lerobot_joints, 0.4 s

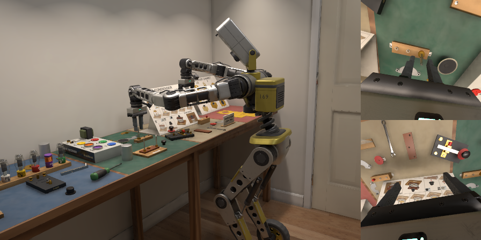R joints 100 4 -81 79 -82 102 -103, 428 47 207, 0 0 -100, 0 100 0, 110. L joints 78 44 -68 61 76 -98 11, 555 361 80, -1 0 -100, 6 100 0, 32. Torso joints 346. Base. Camera -634 1678 501, 55 -81 -21, -83 -56 -4
{"right_j1.pos": 100.0, "right_j2.pos": 3.8, "right_j3.pos": -80.6, "right_j4.pos": 78.8, "right_j5.pos": -82.0, "right_j6.pos": 101.7, "right_j7.pos": -103.4, "right_grip.pos": 100, "left_j1.pos": 77.7, "left_j2.pos": 43.6, "left_j3.pos": -68.0, "left_j4.pos": 60.6, "left_j5.pos": 76.0, "left_j6.pos": -97.8, "left_j7.pos": 11.1, "left_grip.pos": 29, "t1.pos": 346.1, "forward.pos": 0.0, "left.pos": 0.0, "turn_left.pos": 0.0}

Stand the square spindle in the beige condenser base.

{"right_j1.pos": 100.0, "right_j2.pos": 3.8, "right_j3.pos": -80.5, "right_j4.pos": 78.8, "right_j5.pos": -82.0, "right_j6.pos": 101.7, "right_j7.pos": -103.4, "right_grip.pos": 100, "left_j1.pos": 76.6, "left_j2.pos": 43.7, "left_j3.pos": -68.1, "left_j4.pos": 60.7, "left_j5.pos": 75.6, "left_j6.pos": -96.3, "left_j7.pos": 11.0, "left_grip.pos": 29, "t1.pos": 346.0, "forward.pos": 0.0, "left.pos": 0.0, "turn_left.pos": 0.0}
